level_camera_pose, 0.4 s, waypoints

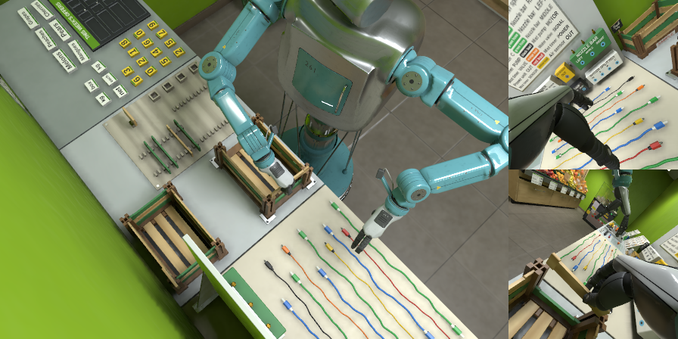R 99 1315 487, 9 100 0, 68 -6 -73, 1, tips 15 39 125, 23 56 125, 5 54 125. L 334 1257 321, 0 100 0, 63 0 77, 96, tips 15 12 123, 21 -106 124, 4 -106 125. Base. Camera 1476, 0 92 38, 100 0 0
R525829372509600500568494427001t500500500i500500500m500500500 L584814330500600500563500577096t500500500i500500500m500500500 B500500500

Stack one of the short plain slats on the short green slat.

R524832371508600500569495427000t500515495i499493497m500492496
